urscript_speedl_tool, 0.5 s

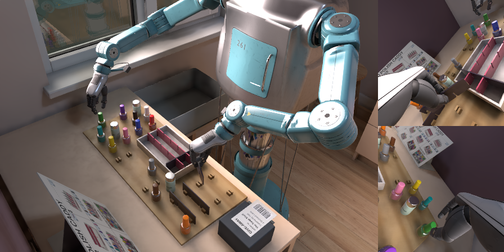R -340 816 1071, -3 100 -4, -47 -5 -88, 17, tips 15 24 125, 15 69 126, 7 43 74. L 39 818 781, -10 99 -3, 93 10 36, 0, tips 14 -41 124, 16 -54 126, 7 -45 64. Base. Camera 922, 1 64 76, 100 -1 0

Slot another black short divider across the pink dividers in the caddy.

speedl(in_tool([0.000, 0.000, 0.000, 0.00, 0.00, 0.00]), a=5) # right
rq_move(212) # right
set_thumb([0.000, 0.000, 0.000]) # right
set_index([0.000, 0.000, 0.000]) # right
set_middle([0.000, 0.000, 0.000]) # right
speedl(in_tool([0.164, -0.048, 0.007, 0.02, 0.15, 1.28]), a=5) # left
rq_move(255) # left
set_thumb([0.000, 0.000, 0.000]) # left
set_index([0.000, 0.000, 0.000]) # left
set_middle([0.000, 0.000, 0.000]) # left
set_base([0.000, 0.000, 0.000])
